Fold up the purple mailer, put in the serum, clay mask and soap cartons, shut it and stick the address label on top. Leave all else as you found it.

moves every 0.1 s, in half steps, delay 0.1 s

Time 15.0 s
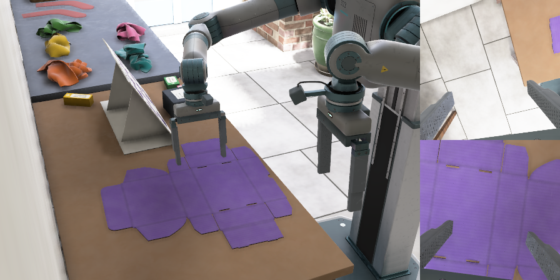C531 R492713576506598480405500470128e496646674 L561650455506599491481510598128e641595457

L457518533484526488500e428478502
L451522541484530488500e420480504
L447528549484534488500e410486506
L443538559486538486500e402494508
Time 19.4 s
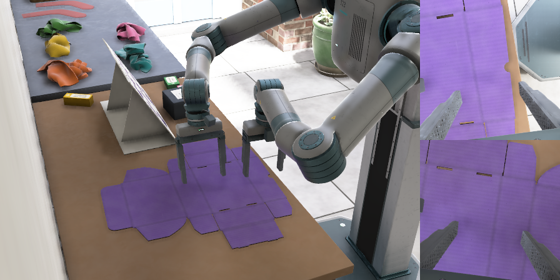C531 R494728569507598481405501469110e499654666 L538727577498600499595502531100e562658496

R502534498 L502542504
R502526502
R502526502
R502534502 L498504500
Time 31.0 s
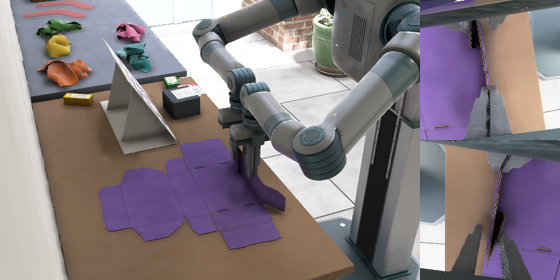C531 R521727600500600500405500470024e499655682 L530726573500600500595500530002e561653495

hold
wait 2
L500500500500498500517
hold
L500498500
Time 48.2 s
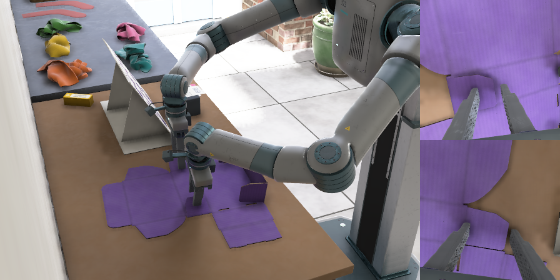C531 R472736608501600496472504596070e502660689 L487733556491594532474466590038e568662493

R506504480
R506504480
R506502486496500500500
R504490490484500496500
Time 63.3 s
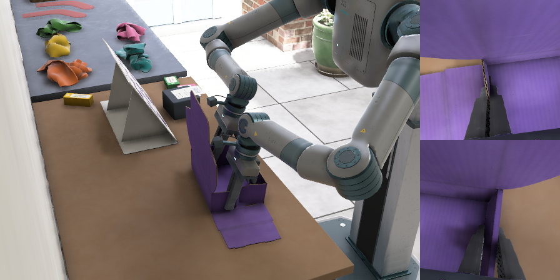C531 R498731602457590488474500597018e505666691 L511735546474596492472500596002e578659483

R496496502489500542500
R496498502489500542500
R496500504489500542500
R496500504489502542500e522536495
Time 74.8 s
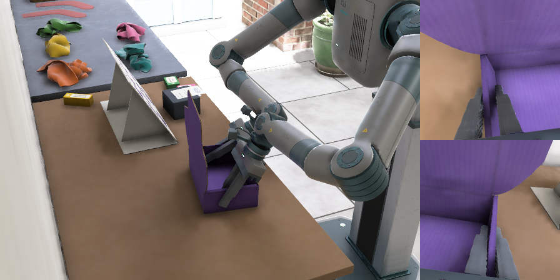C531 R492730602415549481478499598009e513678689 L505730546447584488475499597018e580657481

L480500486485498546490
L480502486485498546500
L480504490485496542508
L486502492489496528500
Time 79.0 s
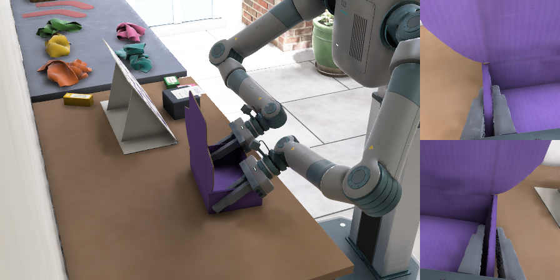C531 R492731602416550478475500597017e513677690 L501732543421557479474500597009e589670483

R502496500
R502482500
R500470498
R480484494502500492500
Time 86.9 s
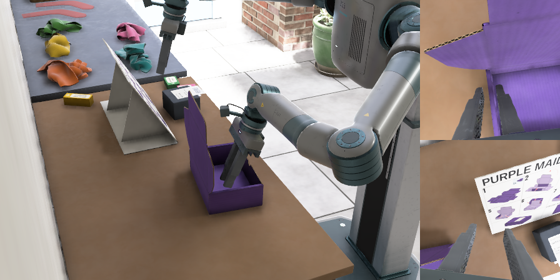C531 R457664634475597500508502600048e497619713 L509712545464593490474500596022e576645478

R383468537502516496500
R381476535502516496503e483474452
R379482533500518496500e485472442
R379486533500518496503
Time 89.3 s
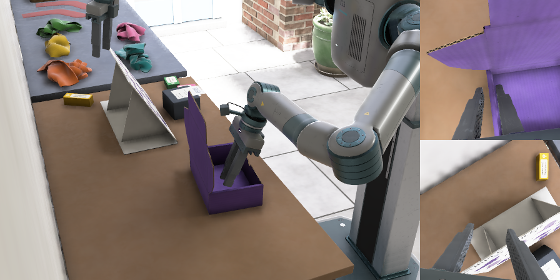C531 R410656647483598506531500595057e491607690 L509710544464593490474500596022e576643478

R504500502e498488494 L502468502e498470502
Re498486496 L502462502e498464502
Re500482496 L502458500e498458502
Re500482494 L502454500e498456502
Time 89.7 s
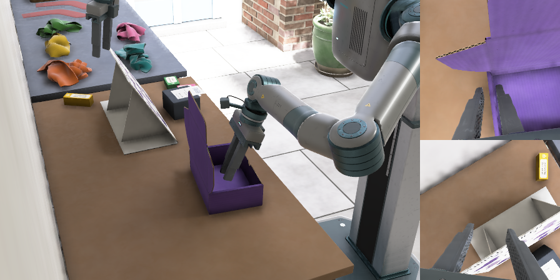C531 R410656647483598506531500595057e491604691 L509704545464593490474500596022e576637478

Re500480494 L502450500e498454502
Re500480494 L502446500e498452502
Re500480494 L502444500e498450502
Re500478492 L502442500e498448502
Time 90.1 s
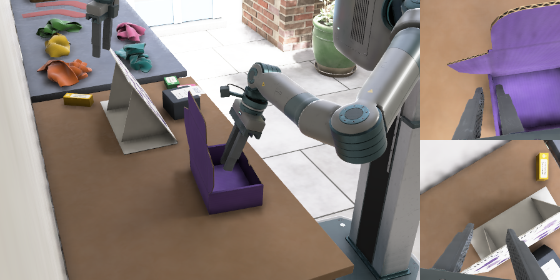C531 R410656647483598506531500595057e492601692 L509695544464593490474500596022e576629478

Re500476492 L502444500e498446502
Re500476490 L502444502e498446502
Re500474490 L502448502e498446502
Re502474490 L502450502e498448502
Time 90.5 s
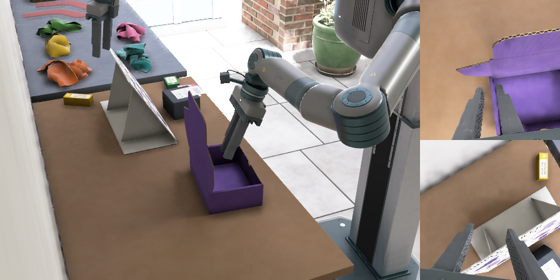C531 R410656647483598506531500595057e492597692 L509687544464593490474500596022e576622478

Re502474488 L502454500e500452502
Re502478488 L502458500e500458502
R504498500e500482488 L502462500e498464502
Re500486488 L502468500e498470500
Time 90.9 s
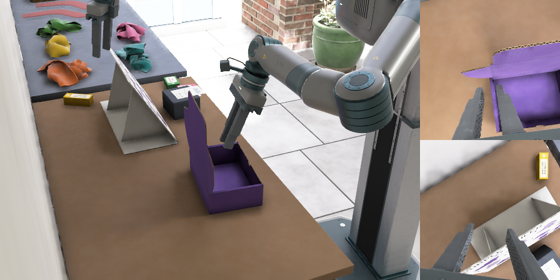C531 R410656647483598505531500595057e492593692 L509679545464593490474500596022e576613478

R502496500e500488486 L502472500e498476500
L502480500e498482502
L502486500
R504496502
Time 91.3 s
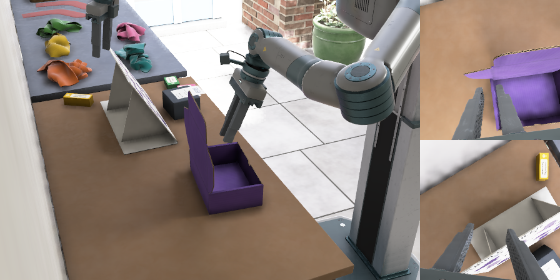C531 R410656647483598505531500595057e492591692 L509675544464593490474500596022e576609478

hold
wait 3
R504496502
R506496504 B500499502
R508496506 B501498503
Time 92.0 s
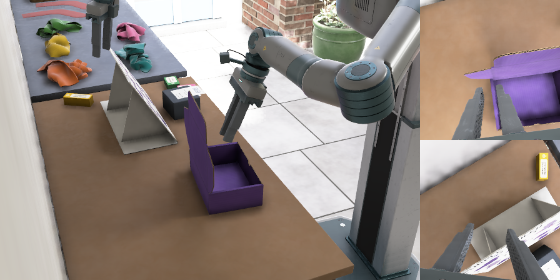C531 R410656647483598505531500595057e492590692 L509675544464593490474500596022e576608478

R508498508500502500500 B501496504
R508498512 L502498502 B501496505
R510500516500504500500 B501495507
R514496518500504500500 B501494508
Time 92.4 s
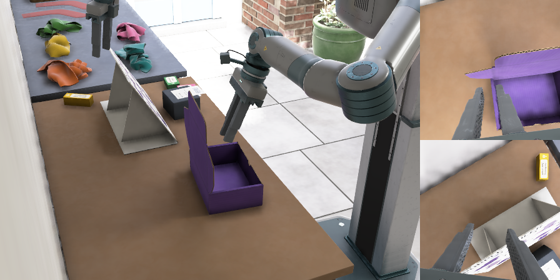C531 R410656647483598505530500595057e491591694 L509675544464593490472500596022e577608478

R516496518500504500500 B501493509
R516496522500504500500 B502493510
R518498524500506500500 B502492511
R518498524500506500500 B502491512
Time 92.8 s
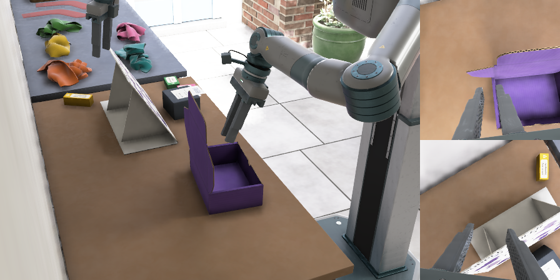C531 R410655647483598505530500595057e489591696 L510675544464593489470500595022e579608479

R519500528500506500500 B502490513
R521498531500506500500 B503489514
R523498533500508500500 B503488515
R524498533498508500500 B503488516
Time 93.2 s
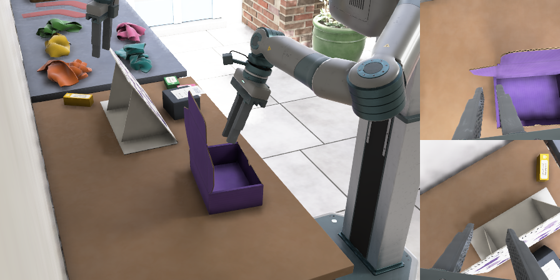C531 R410656647483598506530500595057e485592701 L511675543465593488467500594022e583608481

R526498538498508498500 B503487517
R527496538500508498500 B503487518
R527496540500510500500 B503486519
R528498539500510500500 B503486519
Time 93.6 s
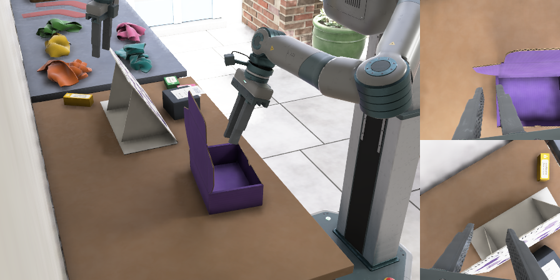C531 R410656647483598505530500595057e480592706 L512675541465593486462500593022e587608483

R530498542500510500500 B503485520
R531498544500510498500 B504484520
R530498545500510500500 B504483521
R529498547500510500500 B504483522
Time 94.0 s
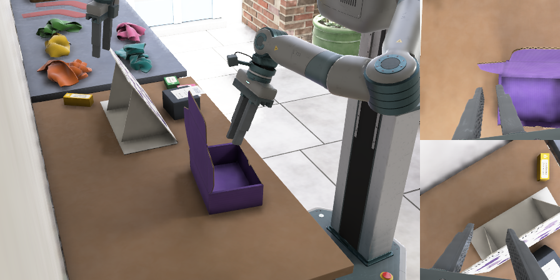C531 R410656647483598505530500595057e475593710 L514675540466593484457500590022e592608486

R531498546500510500500e511498542 B504484523
R534496547500512500500e512496545 B504483522
R535496548500512500500e511494545 B504483522
R534498549500512498500 B504482523
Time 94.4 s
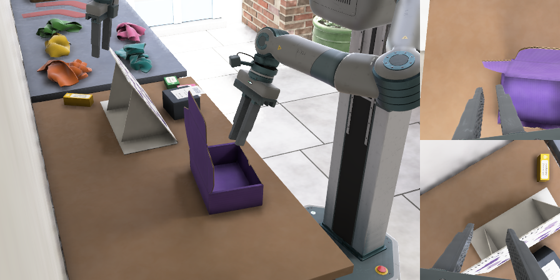C531 R410655647483598505530500595057e466593717 L516675539467593482451500587022e598608491

R533500551500510498500 B504483524
R535498550500510498500 B504482524
R534498551500512500500 B505482524
R535496550500512500500 B505482524
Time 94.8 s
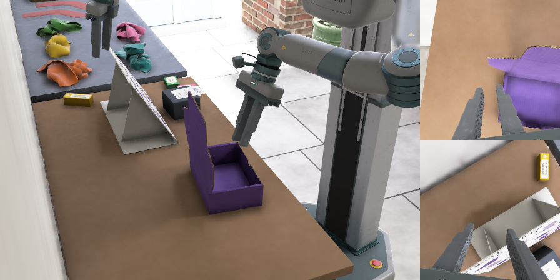C531 R410656647483598505530500595057e460593720 L518675538469593480446500584022e602608494

R534498551500512500500 B504482523
R534498549501512498500 B504482523
R536496549500512500500 B504482523
R533498549500512500500 B504483524
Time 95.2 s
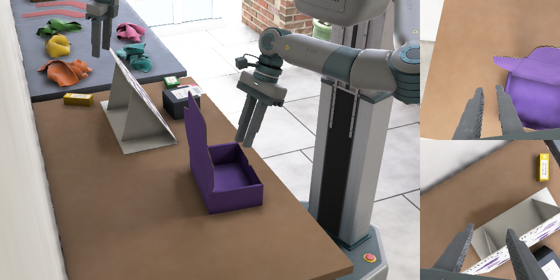C531 R410656647483598505530500595057e450592724 L521675537470593477439500579022e608608500

R533498547500510500500 B504483523
R533498546501510498500 B504483523
R532496546501510498500 B504483522
R532498545500510500500 B504484521
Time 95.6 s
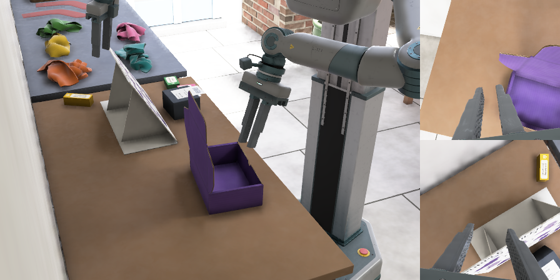C531 R410656647483598505530500595057e443592726 L523675536472593475434500575022e613608505

R532498546500510500500 B504484521
R532498544500510500500 B504485520
R530496542501510498500 B503485520
R529496540500510500500 B503486519
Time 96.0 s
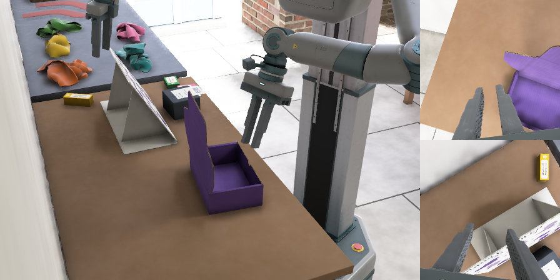C531 R410656647483598505530500595057e437591728 L525675535473593474430500572022e616608509

R529498538500510500500e509486530 B503486519
R527498538500508500500 B503487518
R526498536500508500500 B503487517
R525498533501508498500 B503488516
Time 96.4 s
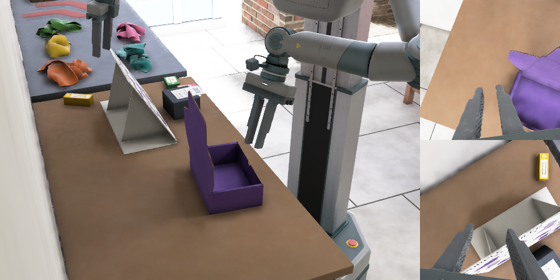C531 R410656647483598505530500595057e430588729 L527675534475593472426500567022e620608514

R524498533501508498500 B503489514
R521498530500508500500 B502490513
R520496527500506500500 B502490513
R519496526500506500500 B502491512
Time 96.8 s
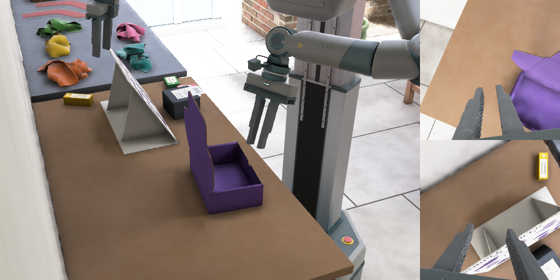C531 R410656648484598505531500595057e426587729 L528675534476593471424500565022e621608517

R518496524 B502492511
R517498521500504500500 B502493510
R516498519500504500500 B502493509
R513498516500504500500 B501494507
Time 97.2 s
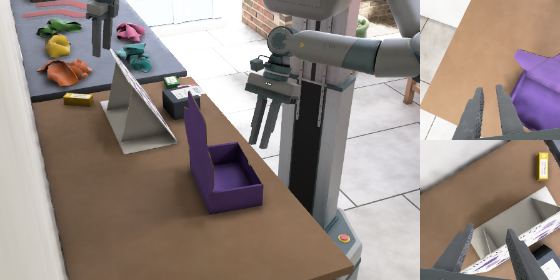C531 R410656648483598505530500595057e422586729 L530675534477593471422500562022e623608520

R510498514500504500500 B501495506
R511498513 B501496505
R510496510 B501497504
hold
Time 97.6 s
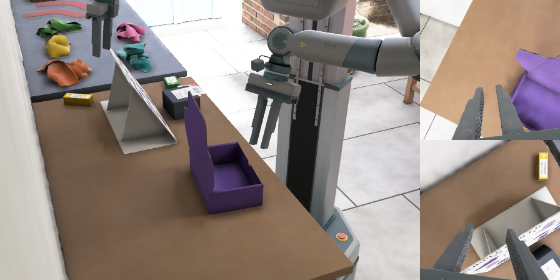C531 R410656648483598505531500595057e419586730 L530675534477593470420500560022e624608521

R505496504
hold
hold
R502498501500502500500
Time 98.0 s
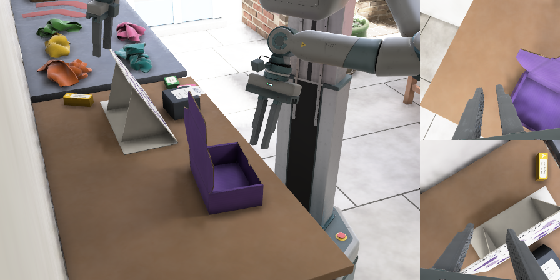C531 R411655648483598505531500595057e419585730 L530675534477593470420500560022e624608522

hold
hold
R504498501
hold
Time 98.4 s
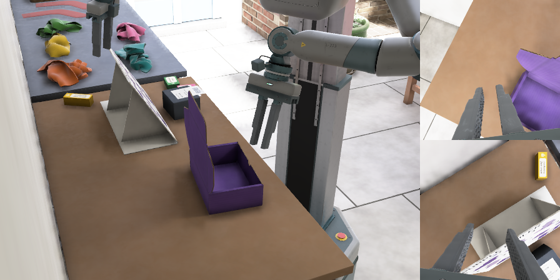C531 R410656648484599505531500595057e419585730 L530675534477593470420500560022e624608522

hold
hold
R498500506
R479510532500498497500
R455524564499496494500
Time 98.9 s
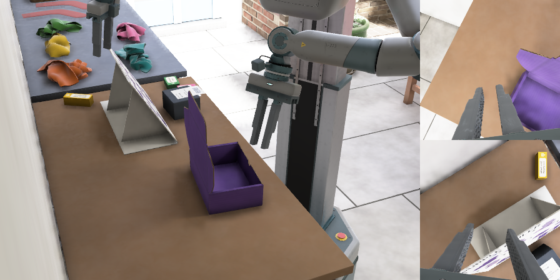C531 R411656648484599505531500595057e419585730 L530675534477593470420500560022e624608522

R438534588498494493500
R432536599498492493500
R431536601498492493500
R431536598498492493500
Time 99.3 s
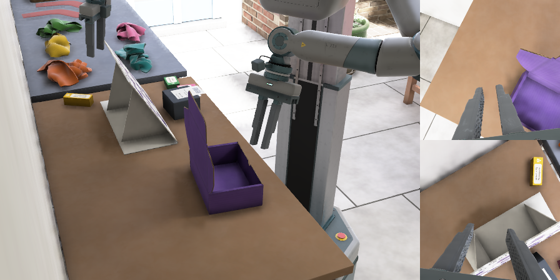C531 R401661661487599504529500596057e424582741 L530675534477593470420500560022e624608522

R432540596498494493500
R433544595498494493500
R436548594498494493500
R437552593498492493500
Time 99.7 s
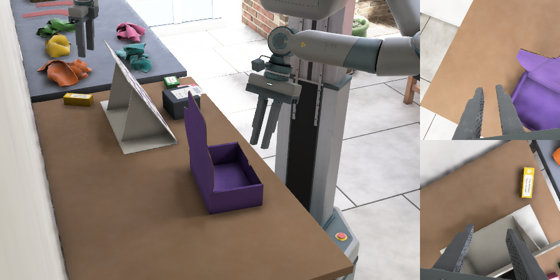C531 R389668677492600502524500597057e429577750 L530675534477593470420500560022e624608522

R441560591499492494500
R443568587499494494500
R450576582
R453584577500498497500
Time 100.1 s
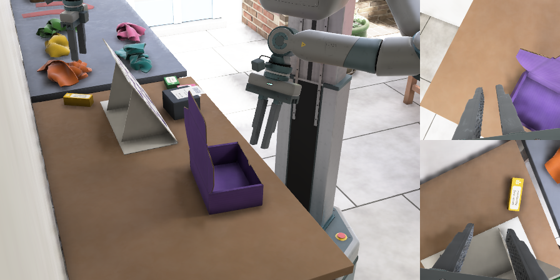C531 R377680695497600501520500598057e430577752 L530675534477593470420500560022e624608522

R460592572500496500500
R464598570500496497500
R468600568
R468594564500498497500
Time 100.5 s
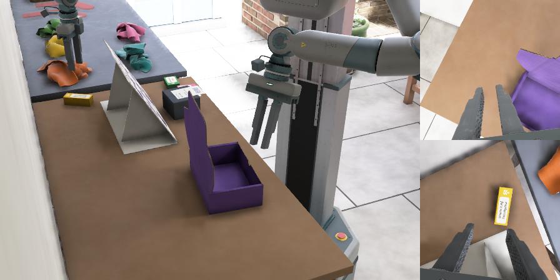C531 R370695706499600500518500598057e428581749 L530675534477593470420500560022e624608522

R480566545500498500500
hold
R500506507
hold
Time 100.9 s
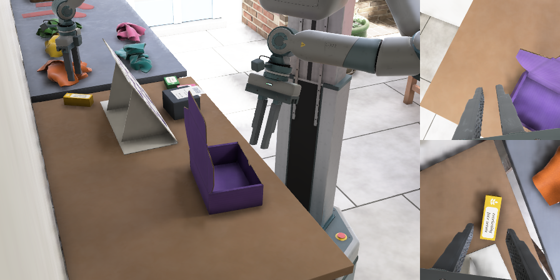C531 R366708714501600500517500599057e426588744 L530675534477593470420500560022e624608522

hold
hold
hold
hold
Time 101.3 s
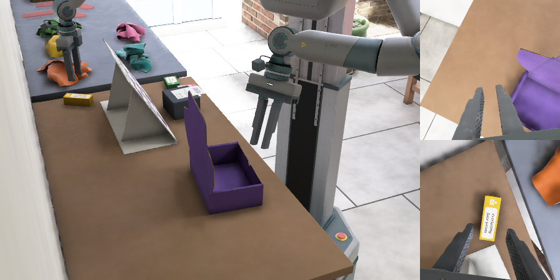C531 R366708714500600500517500599057e426588744 L530675534477593470420500560022e624608522

R504496498
hold
hold
hold
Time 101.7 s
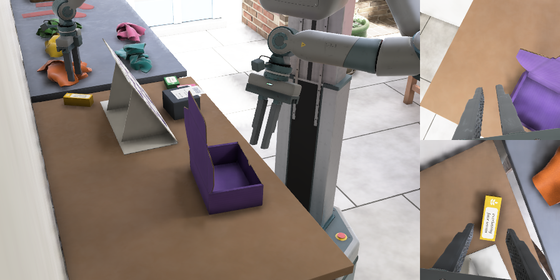C531 R366708714500600500517500599057e426588744 L530675534477593470420500560022e624608522

hold
R500534500
R500570500e485548459
R502596501500502500500e481562444
R499594502e487564446
